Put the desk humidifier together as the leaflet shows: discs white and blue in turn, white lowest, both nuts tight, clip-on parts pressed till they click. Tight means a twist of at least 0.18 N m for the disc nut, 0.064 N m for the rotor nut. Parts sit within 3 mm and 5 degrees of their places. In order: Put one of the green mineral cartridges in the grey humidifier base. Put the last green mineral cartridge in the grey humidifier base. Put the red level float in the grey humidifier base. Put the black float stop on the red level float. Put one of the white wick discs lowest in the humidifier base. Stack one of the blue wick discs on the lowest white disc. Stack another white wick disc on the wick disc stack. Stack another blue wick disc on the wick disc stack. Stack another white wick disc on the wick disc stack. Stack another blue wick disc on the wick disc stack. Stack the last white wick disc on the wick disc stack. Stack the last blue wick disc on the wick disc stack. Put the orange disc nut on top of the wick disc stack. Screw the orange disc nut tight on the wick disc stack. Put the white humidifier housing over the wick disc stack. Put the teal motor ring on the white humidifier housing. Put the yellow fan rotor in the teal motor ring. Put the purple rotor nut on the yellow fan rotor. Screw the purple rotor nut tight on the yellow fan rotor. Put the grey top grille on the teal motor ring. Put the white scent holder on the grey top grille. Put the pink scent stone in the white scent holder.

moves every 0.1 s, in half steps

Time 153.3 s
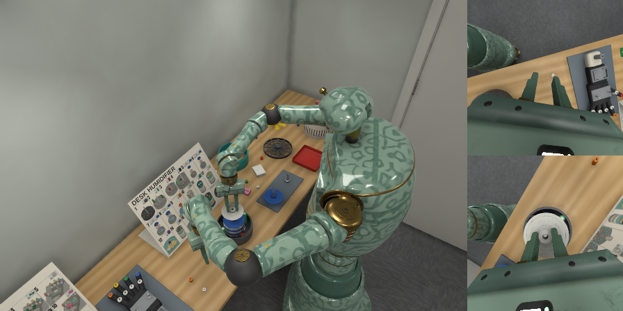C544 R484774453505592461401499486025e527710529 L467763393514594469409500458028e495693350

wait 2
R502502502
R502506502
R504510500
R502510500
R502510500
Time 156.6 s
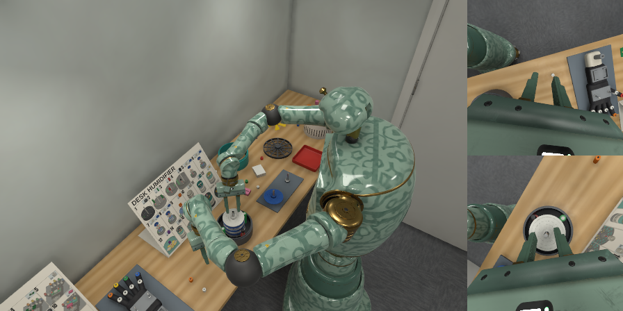C544 R485774454505592461401499486035e527711529 L467763393515594469409500458028e495693350

R537446533
R560464556498500500510
R582484576
R595502587500500498500
R599514591
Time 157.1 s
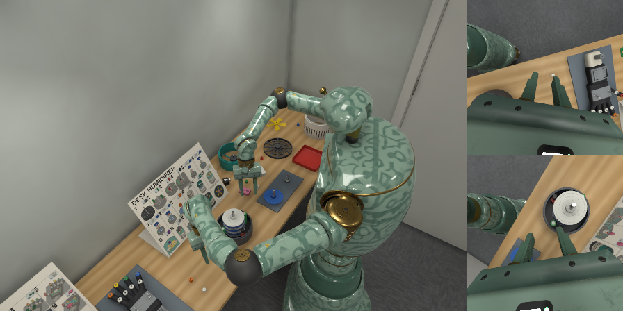C544 R504768472504592460401498486045e538705550 L467763393515594469409500458028e495693350

R599526591
R599538589
R593548583
R582556572
R560556552
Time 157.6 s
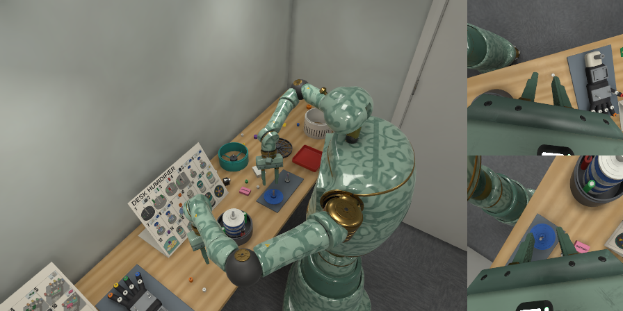C544 R527780493504591460401499487045e563708571 L467762393515594469409500458028e495693350

R536552529
R517538513
R506522506
R500510502
R500504500
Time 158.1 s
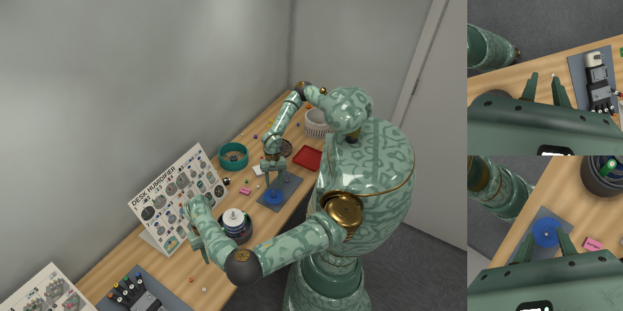C544 R530787496505592460401499486045e568712572 L467763393514594469409500458028e495693350

hold
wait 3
R502518500
R502538500
R502556500
R502562500
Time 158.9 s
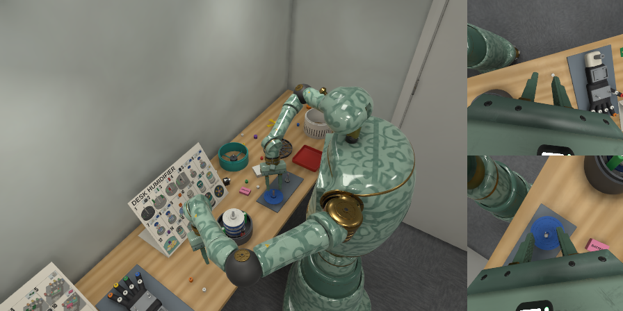C544 R530794495505592460401499486045e567716571 L467763393514594469409500458028e495693350

R504560500
R502550502
R500530502
R502512500
R502502500
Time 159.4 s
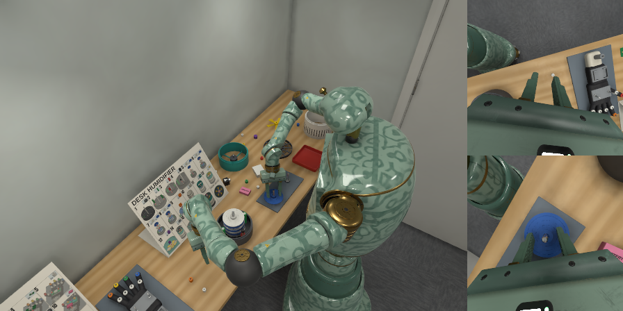C544 R530805496505591460401499487045e566722569 L467763393514594469409500458028e495693350

hold
R500500500
R500500500500500500460
R500500500500500500460
R502500500502500500474
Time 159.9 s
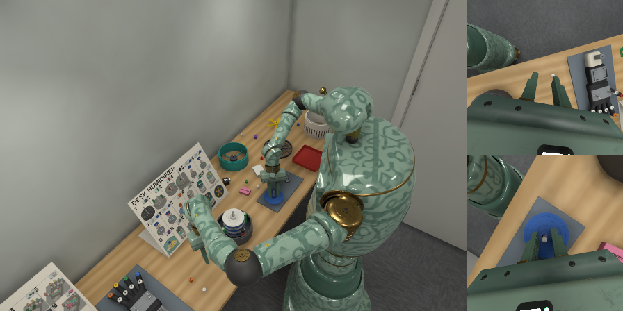C544 R530805496504591460401499487025e566722569 L467763393515594469409500458028e495693350

hold
hold
hold
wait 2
R502484500
R502462500
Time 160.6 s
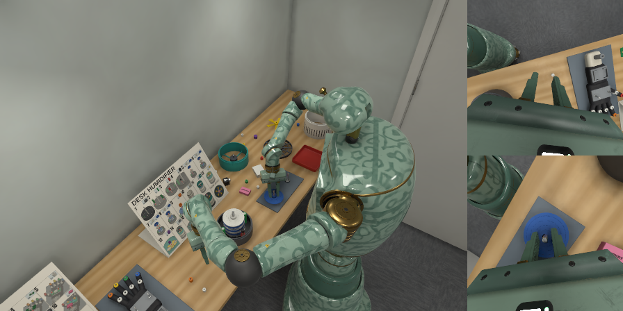C544 R530805496504592461401499487025e566721569 L467763393515594469409500458028e495693350

R502438500
R500422498498502498500
R493420492e499456510
R483426483500504500500
R461430463500506500500
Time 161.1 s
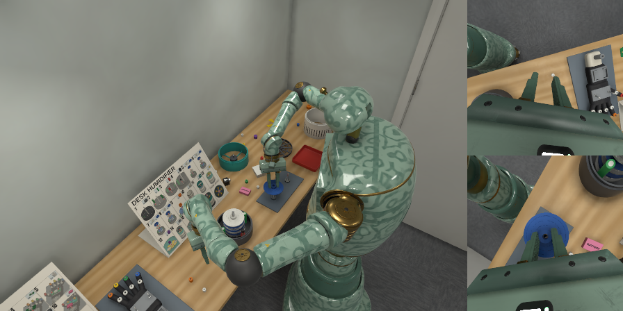C544 R529786494504592460401499488025e566711572 L467762393514594469409500458028e495693350

R437432443500510500500
R422440430500512500500
R416448424498514502500
R414456420498516502500
R414464420498516502500
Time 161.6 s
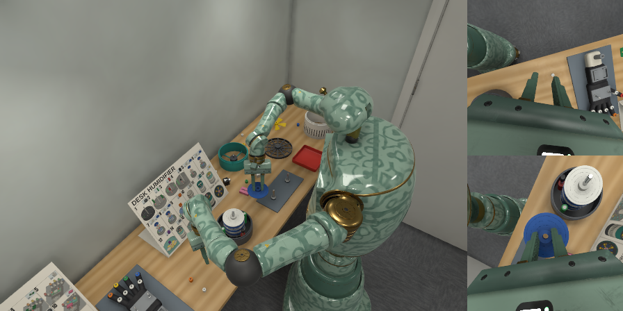C544 R509771476500592460400500499025e546707559 L467763393514594469409500458028e495693350

R412474418500516502500
R412484418500514502500
R418500426500512502500
R431514437498508504500
R455526461498506504500
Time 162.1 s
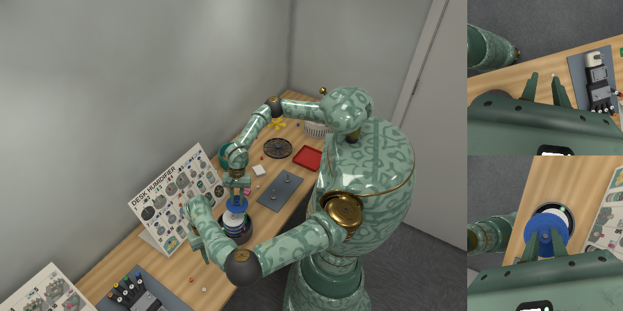C544 R487768456496592460401500510025e530708537 L466763393514594469409500458028e495693350

R477530482
R492524495500500502500
R498514500
R502508500
hold
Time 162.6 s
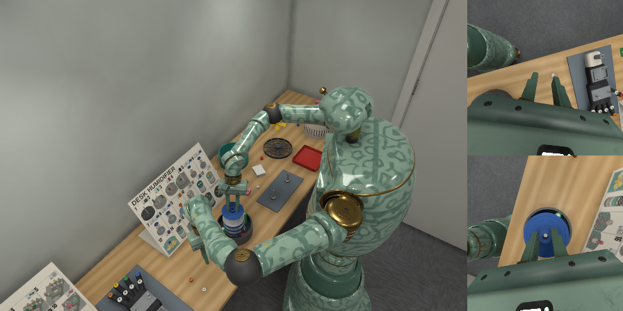C544 R484774453495592460401499511025e529711533 L467763393514594469409500458028e495693350

hold
R500500502
hold
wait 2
R502502500
R502506500
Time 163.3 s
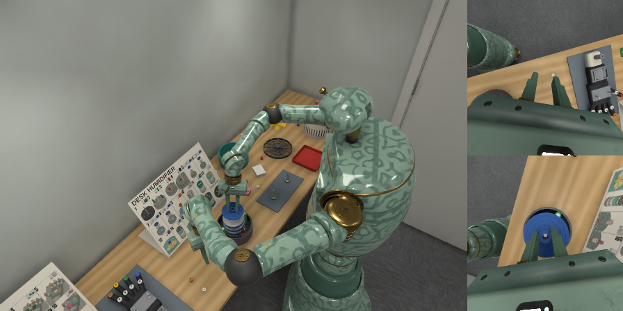C544 R484774453495592460401499511025e529712533 L467763393515594469409500458028e495693350

R502508502
R502510502
R500510500
R500510500
R500510500
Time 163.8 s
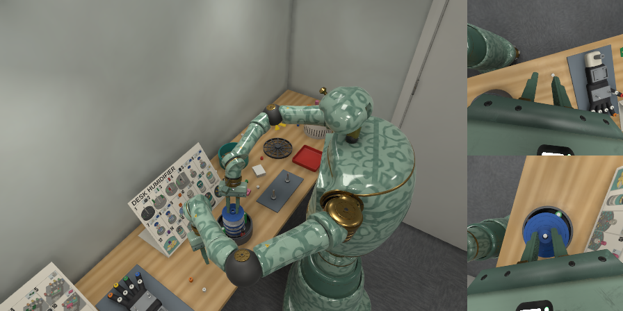C544 R484777453495592460401499511025e529713532 L467763393515594469409500458028e495693350

R502510500
R502510502
R502510502
R500508500
hold
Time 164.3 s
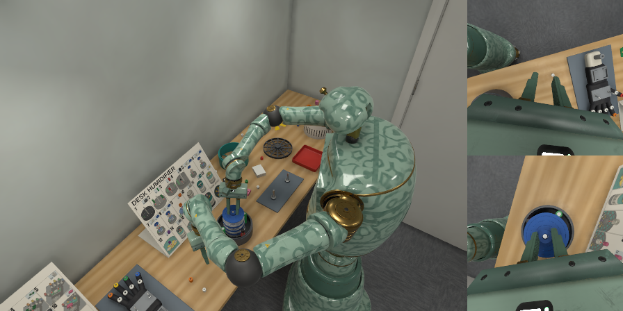C544 R484779453495591460401499511025e529715532 L467762393514594469409500458028e495693350

hold
hold
R502512502
R502518500
R502520500
R500514500
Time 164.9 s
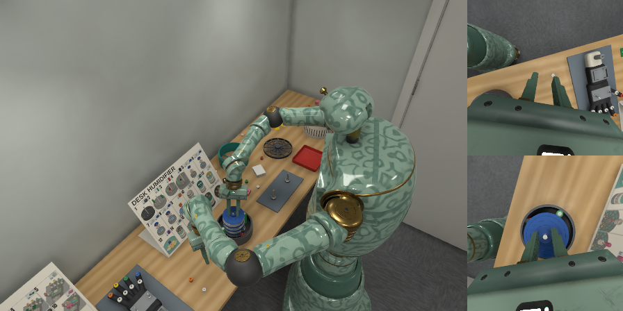C544 R484782453495592460401499512025e529716532 L467763393515594469409500458028e495693350

hold
hold
hold
hold
R500500502500500500514
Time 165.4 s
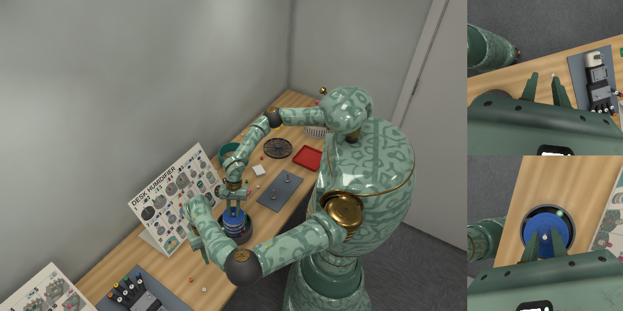C544 R484782453495592460401499511030e529716532 L467763393515594469409500458028e495693350

R500500502500500500510
hold
hold
R500490500 L500492498
R500474500 L498478496
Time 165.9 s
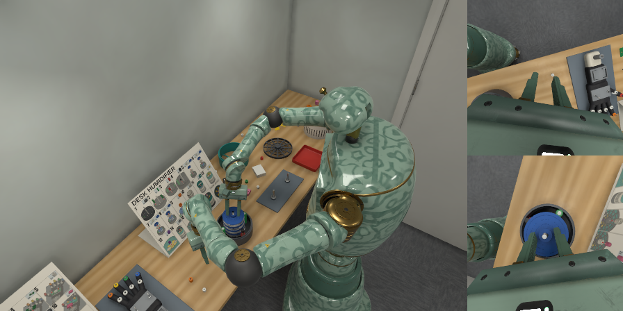C544 R484781454495592460401499512035e530716532 L466761393514594469409500458028e495692350

R500456502500502500500 L489458489
R502444506502504500500 L478442476
R502438524504512500500 L465430461
R500434554508524497500 L452426446
R500434584512536497500 L441426438
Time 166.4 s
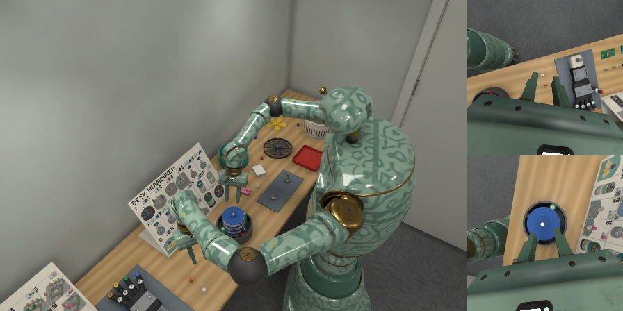C544 R484765462491593465403499525035e530706538 L457745383515594470409500458028e498686347

R502436606514546495500 L437426435
R505442614515552493500 L437432433
R503446620517558491500 L433436431
R505450620517562487500 L437442435
R507454622517562485500 L443450442
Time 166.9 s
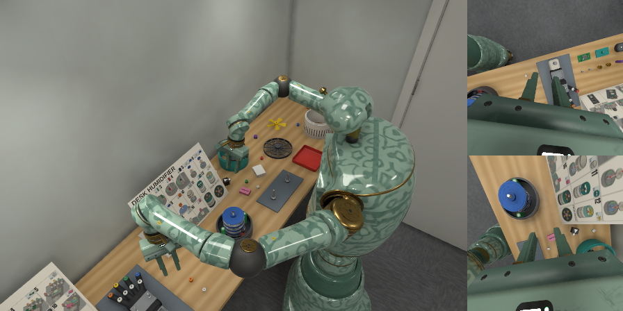C544 R485751493486598486428500569035e540692553 L440727365515594470409501458028e497681350

R510456626515562483500 L456462453
R510456626513560483500 L469476468
R511458621511554483500 L483486481
R511460618507548483500 L493494492
R510466606505538486500
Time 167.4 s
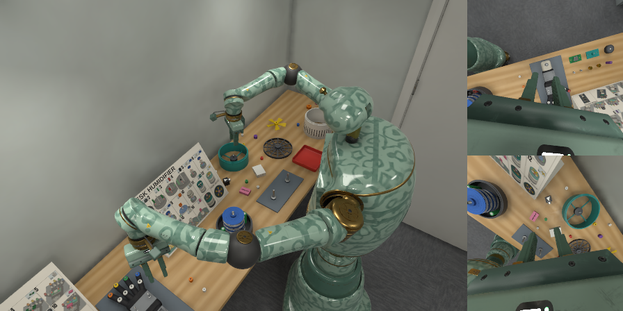C544 R487740524497600499469500595035e550682561 L434723359515594469409500458028e495680355

R507474586505526492500
R505480566504514496500
R504484548502506498500
R502490530
hold
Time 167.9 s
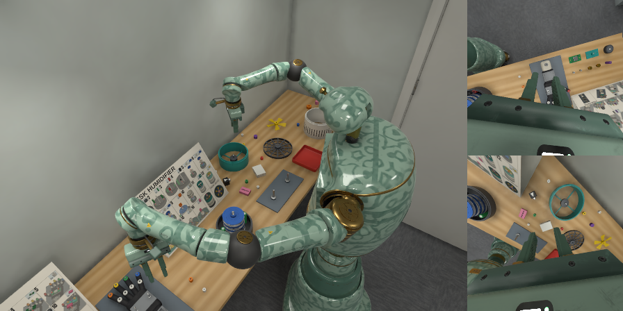C544 R488736538500600500478500597035e555680564 L434723359514594469409500458028e495680355

hold
R502500500
hold
B500497496
B498489485
B495477470
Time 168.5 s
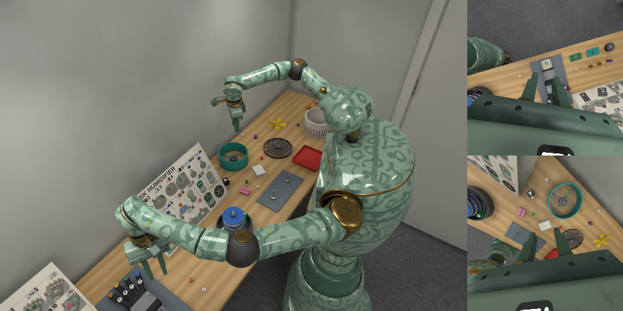C544 R489735539500600501479499598035e559680566 L433723361514594469409500459028e494680359

B493466455
B492459445
B490454439
B490453437
B491456441
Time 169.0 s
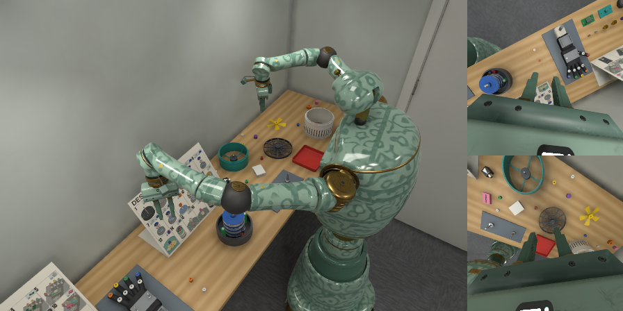C544 R525736580500600500500500600035e596680590 L433723417507594467402500479028e491680400

B492461448
R500498498 B494471461
B497482476
hold
hold
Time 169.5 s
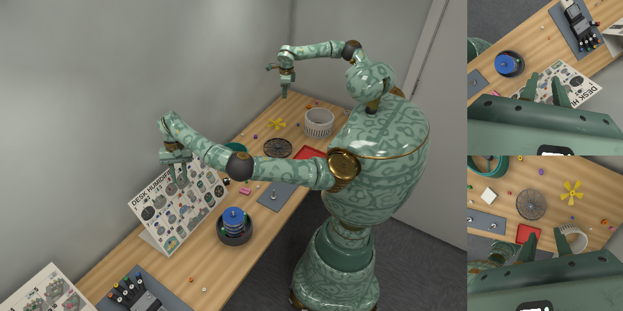C544 R550736599500600500512500599035e621680600 L438722449503594466400500491028e494680424

hold
hold
hold
hold
hold
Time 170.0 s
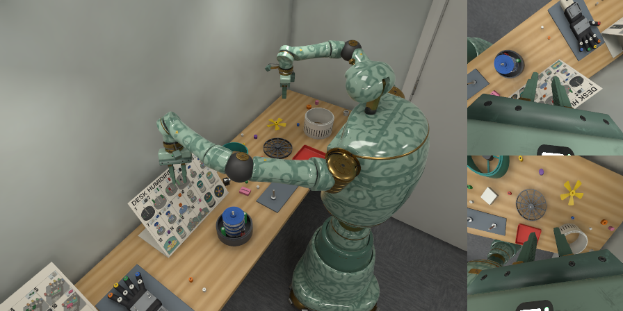C544 R549736599500600500512499599035e621680600 L438723449503594466400500491028e494680424

hold
hold
hold
R502500500 L502500500
R500508500e500510502 L500508500e498508500
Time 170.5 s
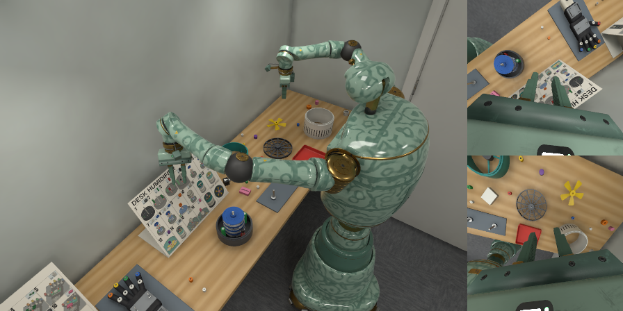C544 R549736599500600501512499599035e621680600 L438723448503594466400500491028e494680424

R500520500e498522504 L500520500e496520498
R500532500e498534506 L500532500e494532496
R500540500e499544508 L498540500e494540494
R500548500e497552510 L498548500e491548493
R500554500e497556512 L500554500e491550491
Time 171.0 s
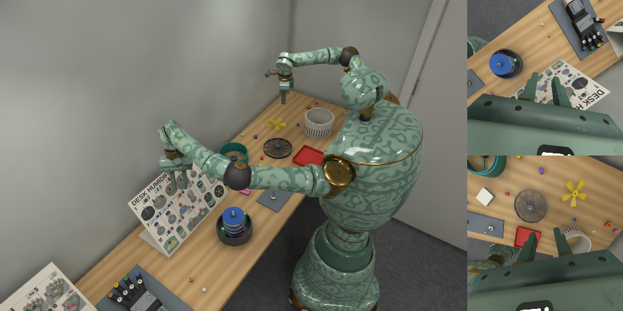C544 R549745599500600501512499599035e621689602 L437733449503594466400500491028e492689423

R500560500e495558512 L502558500e491552491
R500556500498500498500e497554512 L502554500500500498500e491548493
R500548498e497550512 L500548500e492546495
R500542498e499550512 L500544500e491544493
R502538500e499544512 L502540500e493538492
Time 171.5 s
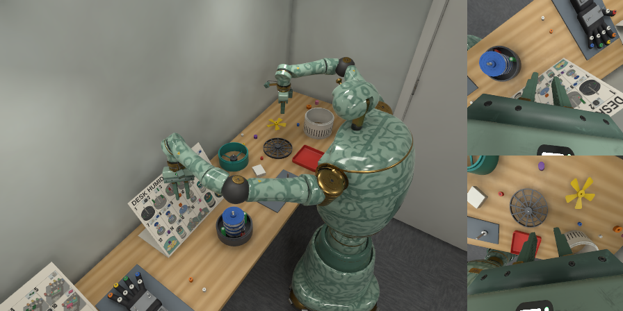C544 R548759599501600500512500599035e620704606 L437746449504594466400501491028e490702420

R502540500e499542512 L502538498e493538492
R502544500e499548512 L502542498e491542493
R500540500e499546512 L500540500e493538492
R500538498e497544512 L500538500e494538494
R500542498e497548512 L502542500e494540494
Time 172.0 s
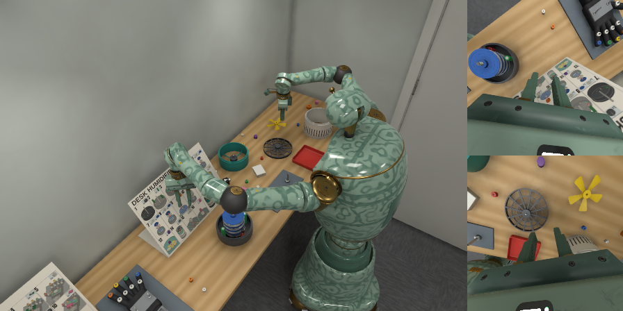C544 R549771599501600500512500599035e619716609 L437758449504594466400501491028e488713418

R500542500e497546512 L500542500e493542492
R502540500e499546512 L502540498e493540492
R502536498e499544512 L502536498e493536492
R502534498e499542512 L502534498e494534494
R502536500e499546512 L502536500e496538494
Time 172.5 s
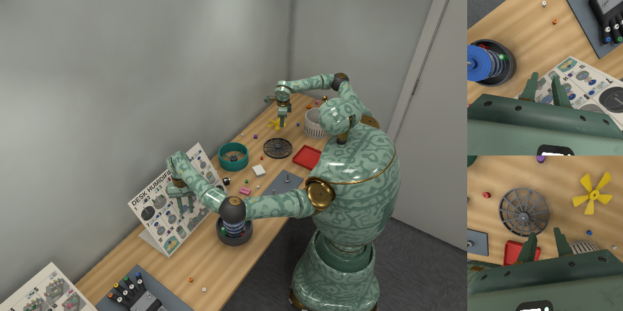C544 R549782599501600500512500599035e619728612 L437769448504594466400501491028e486723416

R502534500500500500500e499544512 L502534500e496534494
R502526498e499540512 L502526498500500502500e495530492
R502516498500500502500e499532510 L504516498e498524494
Re500518506 Le500510496
L502498498
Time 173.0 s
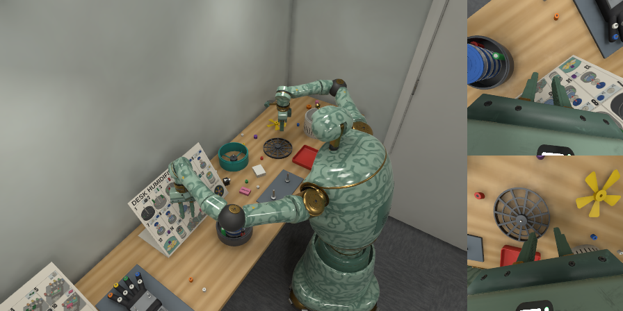C544 R549788599500600500512500599035e619738615 L437775448503594466400500491028e485730414

R502498498
R502502498
hold
R500500500500500500517
R506488504500498500500
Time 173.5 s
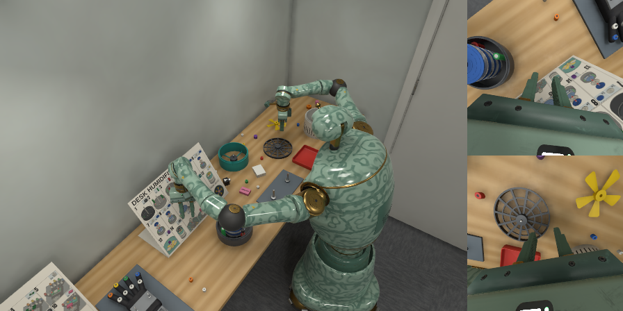C544 R549788599500600500512500599046e619738615 L438775448503594466400500491028e485730414

R511474513500496500500
R525464536500490500500
R541458561500482500500
R554460582500474500500
R563466595502468498500
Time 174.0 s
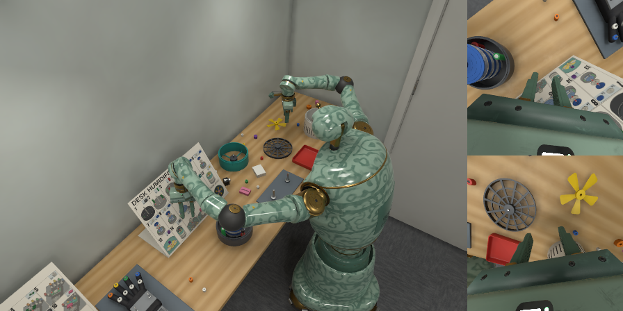C544 R557778611500600500498500600052e628734614 L438775448503594466400500491028e485730414

R568472603502464498500
R570478605500460498500
R570486605500458498500
R572494607502456498500
R572502607502456498500
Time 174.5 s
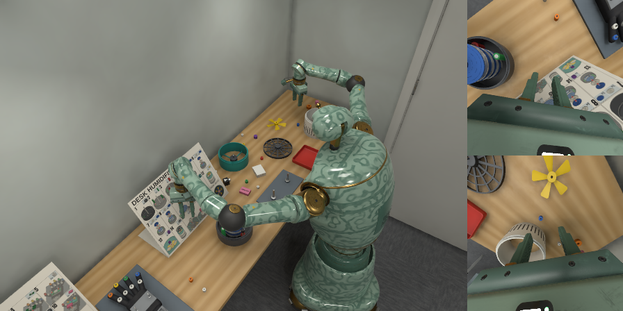C544 R573774636500600500466500594052e641733613 L438775448503594466400500491028e485730414

R572508605502458498500
R570520605502458498500
R568532603502460498500
R563550595502464498500
R557568584502468498500
